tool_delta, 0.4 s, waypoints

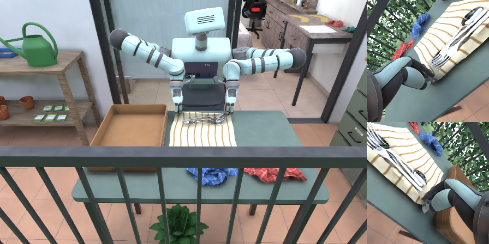R -34 618 925, 0 100 5, -4 5 -100, 0, tips 11 40 101, 17 44 104, 3 46 104. L 200 620 917, 0 100 5, 4 -5 100, 0, tips 14 -38 103, 19 -47 105, 4 -42 103. Base. Camera 1468, -1 59 81, 100 2 0

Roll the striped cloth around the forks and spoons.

R499504490503500500500t505522488i499484492m501491496 L500497490496500500500t503474485i497522489m500505497 B500500500
